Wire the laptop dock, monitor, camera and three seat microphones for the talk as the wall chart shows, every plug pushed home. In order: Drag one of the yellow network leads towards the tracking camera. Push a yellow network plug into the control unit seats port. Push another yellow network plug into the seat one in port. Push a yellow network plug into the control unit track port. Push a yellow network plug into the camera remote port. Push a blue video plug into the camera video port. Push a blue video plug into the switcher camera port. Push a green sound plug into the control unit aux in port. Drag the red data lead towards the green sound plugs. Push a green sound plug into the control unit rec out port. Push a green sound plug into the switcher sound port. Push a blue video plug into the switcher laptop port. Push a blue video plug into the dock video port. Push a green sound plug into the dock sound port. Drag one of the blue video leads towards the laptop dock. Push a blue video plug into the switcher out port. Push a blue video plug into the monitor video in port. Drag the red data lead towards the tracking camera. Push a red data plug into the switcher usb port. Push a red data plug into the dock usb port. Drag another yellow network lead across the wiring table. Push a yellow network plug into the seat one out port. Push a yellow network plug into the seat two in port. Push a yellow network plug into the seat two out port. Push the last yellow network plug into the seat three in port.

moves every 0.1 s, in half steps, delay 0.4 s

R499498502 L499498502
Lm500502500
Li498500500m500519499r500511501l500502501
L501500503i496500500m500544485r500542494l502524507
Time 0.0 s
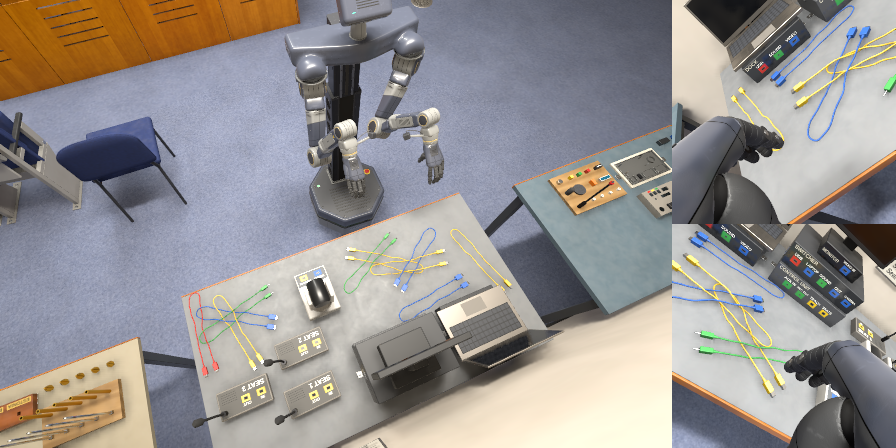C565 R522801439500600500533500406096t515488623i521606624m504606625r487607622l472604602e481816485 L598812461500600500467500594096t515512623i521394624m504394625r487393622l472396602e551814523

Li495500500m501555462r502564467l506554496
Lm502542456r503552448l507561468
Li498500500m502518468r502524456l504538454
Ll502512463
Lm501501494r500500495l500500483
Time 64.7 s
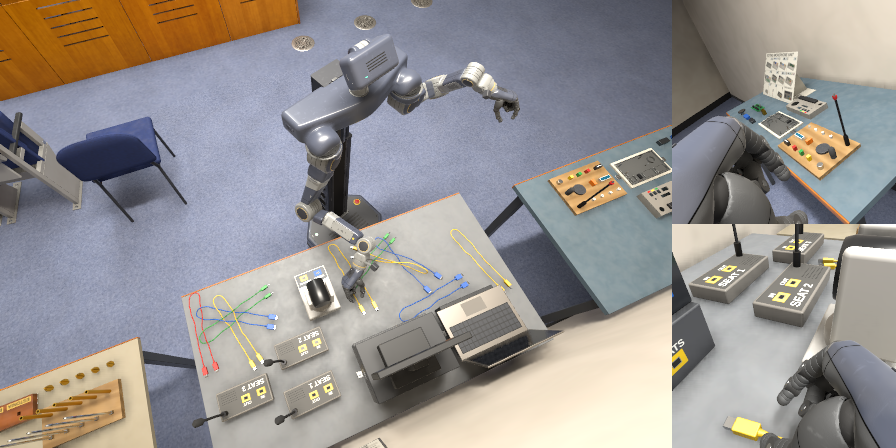C565 R522856332530579446412500452016t515525625i515569625m507544574r490540566l478539559e470825421 L670762491533588467406534497017t515476624i515431625m506456574r490460566l479461559e615785558

R504518487
R503510494
hold
hold
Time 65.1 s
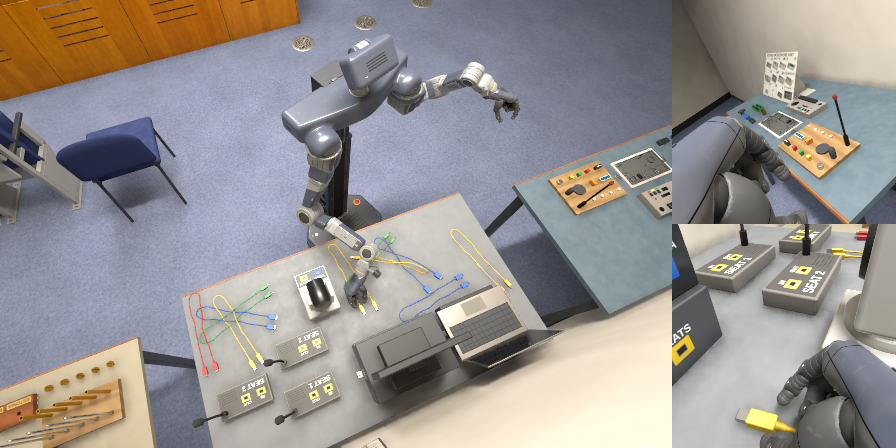C565 R525864327530579446412500452016t515525625i515569625m507544574r490540566l478539559e472823415 L671762491533588467406534497017t515476624i515431625m506456574r490460566l479461559e615785558

Rt499499500
Rt499504500i499497500
Rt500505500i500496500
Ri500496500
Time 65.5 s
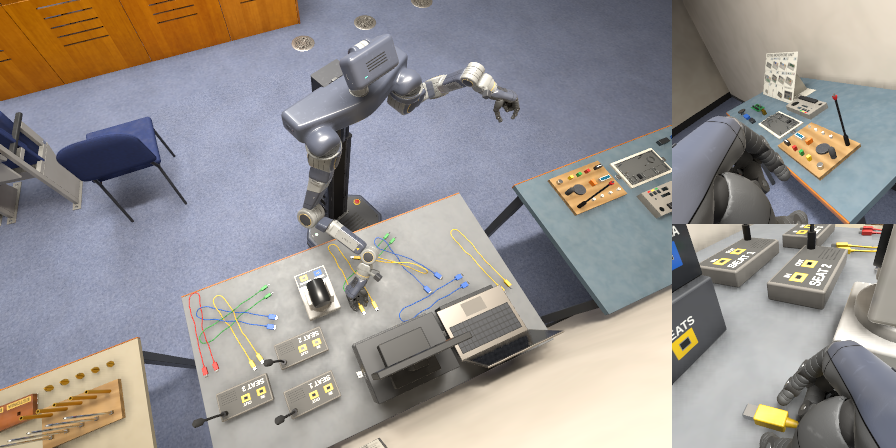C565 R526866325530579446412500452015t516526625i515569625m507544574r490540566l478539559e473823413 L670762491533588467406534497017t515476624i515431625m506456574r490460566l479461559e615785558

Rt499505500i500495500
Rt499505500i500495500
Rt499505500i500495500
Rt499505500i500495500
Rt500505498i501495498
R497500500t501515495i503486495m500500497r500500498l501500498
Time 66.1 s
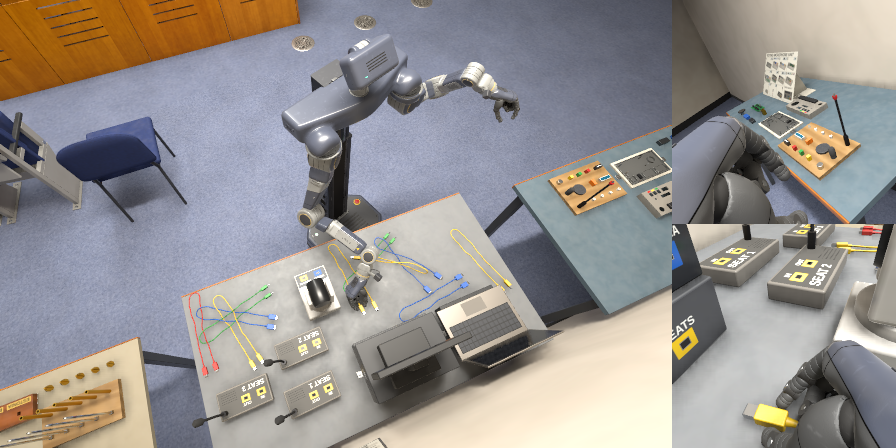C565 R527866325530579446412500452007t516531625i515563625m507544574r490540566l478539559e473823413 L670762491533588467406534497017t515476624i515431625m506456574r490460566l479461559e615785558

Rt502522491i504480491r500500497
Rt501514495i502487496m500500497l501501497
Rt500510497i500490497m500500497r500500497
Rm500500497r500500497l500500498
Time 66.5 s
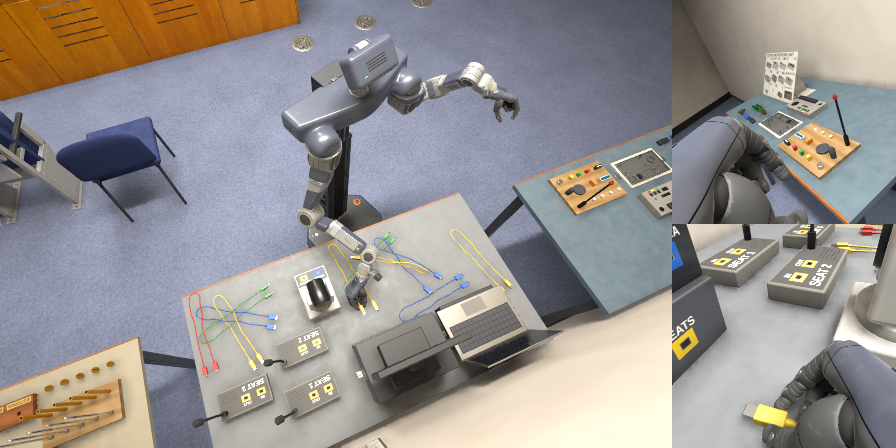C565 R527866326530579446412500452004t516533625i515561626m507544574r490540566l478539559e473823413 L670762491533588467406534497017t515476624i515431625m506456574r490460566l479461559e615785558

Rm500500497l500500498
Rt501510497m500500497r500500497l500500498
R497496500
R499476499m500500497r500501497l500501498e495494490
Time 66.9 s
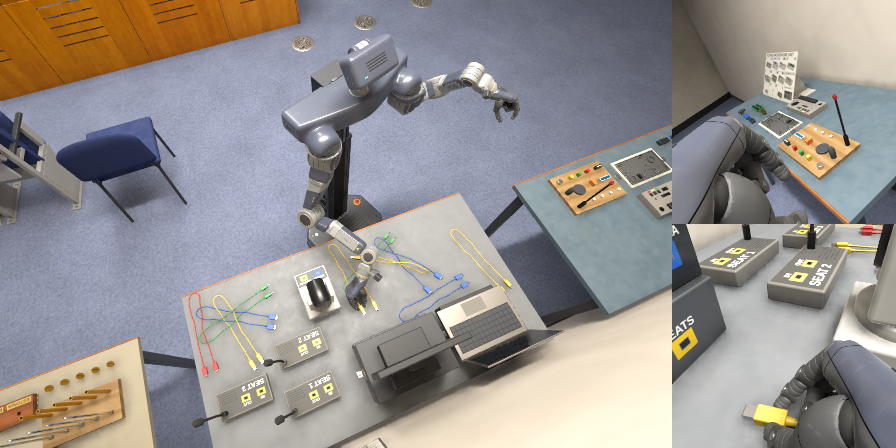C565 R526866325530579446412500452002t516535624i516561625m507544571r490540563l479540556e473823413 L670762491533588467406534497017t515476624i515431625m506456574r490460566l479461559e615785558

R497450495e493490481
R495428479504504498500m500500497l500501498e497482462
R494416459507510495500r499501498e507474439
R501426433511516494500e522458412
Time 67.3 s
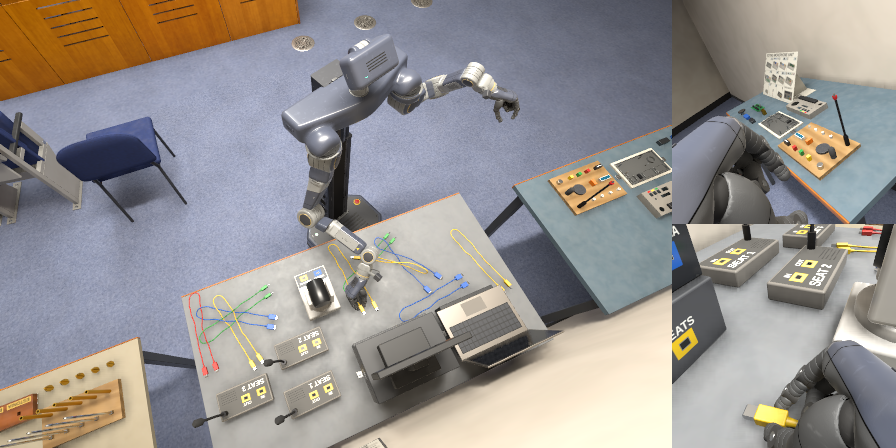C565 R526866325530579446412500452003t515534624i515561625m507544567r491540559l479540554e473823413 L670762491533588467406534497017t515476624i515431625m506456574r490460566l479461559e615785558

R508454419512520492500m500501499r499501499e538450407
R506510436500512500500t501511496i502488496r500502499e534470447
R500562465488502508500t502514495i503486495e519498490
R496568480488498508500t502516494i503484494
